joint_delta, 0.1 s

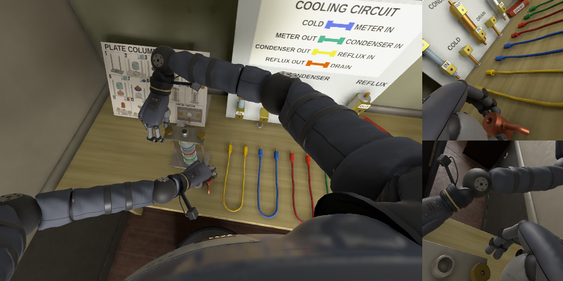R joints 66 8 -75 64 101 -87 -88, 488 41 221, 0 0 -100, -76 65 0, 33, tips 7 24 123, 24 72 126, 6 72 125, -10 40 66, -21 39 59. L joints 45 26 -105 99 -5 -27 59, 353 -67 45, 11 -22 -97, -42 87 -25, 25, tips 16 -27 124, 24 -67 125, 6 -67 125, -10 -43 56, -22 -42 51. Torso joints 858. Base. Head -15 60. Camera 116 -16 753, 49 -14 -86, -27 -96 0

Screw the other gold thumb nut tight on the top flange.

R491529501546498503518505t510494502i500500500m500500500r500500500l500500500 L500500500503499497500485t500482495i499508498m500508497r500500500l501500500 B500500500 E500499
